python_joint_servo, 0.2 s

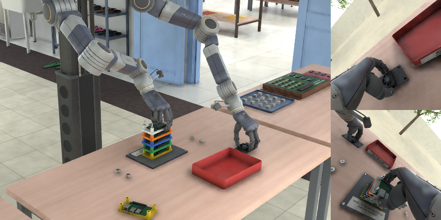R joints 8 66 -121 99 22 -79 116, 383 17 924, 0 0 -100, 100 1 0, 52, tips 15 12 124, 24 79 125, 6 80 125, -10 40 65, -22 39 59. L joints 39 63 -123 51 40 -19 62, 599 282 820, 0 0 -100, -100 -2 0, 50, tips 15 -14 124, 24 -79 125, 6 -78 125, -10 -42 57, -22 -42 52. Torso joints 734. Base. Camera 1619 -1250 1686, -64 67 -37, 72 69 1
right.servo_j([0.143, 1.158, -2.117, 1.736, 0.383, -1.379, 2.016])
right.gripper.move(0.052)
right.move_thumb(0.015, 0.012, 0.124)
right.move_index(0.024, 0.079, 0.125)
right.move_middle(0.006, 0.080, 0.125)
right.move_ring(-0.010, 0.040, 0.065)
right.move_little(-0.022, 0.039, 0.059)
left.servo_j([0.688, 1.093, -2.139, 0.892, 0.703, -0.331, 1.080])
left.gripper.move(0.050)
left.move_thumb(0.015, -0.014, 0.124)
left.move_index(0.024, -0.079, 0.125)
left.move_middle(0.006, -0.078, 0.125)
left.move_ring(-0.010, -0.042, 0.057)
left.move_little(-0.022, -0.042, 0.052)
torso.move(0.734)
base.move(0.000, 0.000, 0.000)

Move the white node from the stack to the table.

right.gripper.move(0.036)
right.move_thumb(0.017, 0.039, 0.119)
right.move_index(0.023, 0.068, 0.123)
right.move_middle(0.006, 0.068, 0.122)
right.move_ring(-0.010, 0.040, 0.063)
right.move_little(-0.020, 0.039, 0.057)
left.gripper.move(0.063)
left.move_thumb(0.015, -0.008, 0.124)
left.move_index(0.024, -0.086, 0.125)
left.move_middle(0.006, -0.085, 0.125)
left.move_ring(-0.010, -0.041, 0.060)
left.move_little(-0.022, -0.041, 0.055)
